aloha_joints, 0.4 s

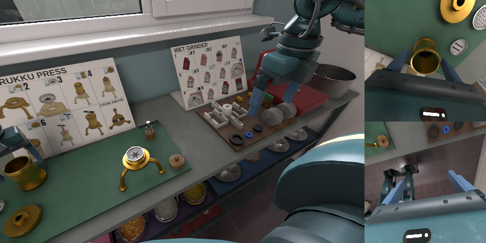R joints 27 106 -6 125 -65 99 -148, 288 -384 283, 0 0 -100, 0 -100 0, 110. L joints 102 28 -126 65 -66 69 44, 582 239 88, -1 0 -100, -27 96 0, 85. Torso joints 378. Base. Camera 103 -41 514, 66 -36 -66, -48 -88 0
[1.781, 0.488, -2.199, 1.133, -1.146, 1.196, 0.775, 0.77, 0.472, 1.855, -0.107, 2.185, -1.140, 1.722, -2.577, 1.00, 0.378, 0.000, 0.000, 0.000]

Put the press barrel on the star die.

[1.771, 0.485, -2.200, 1.129, -1.150, 1.187, 0.776, 0.40, 0.471, 1.855, -0.106, 2.185, -1.140, 1.722, -2.577, 1.00, 0.378, 0.000, 0.000, 0.000]
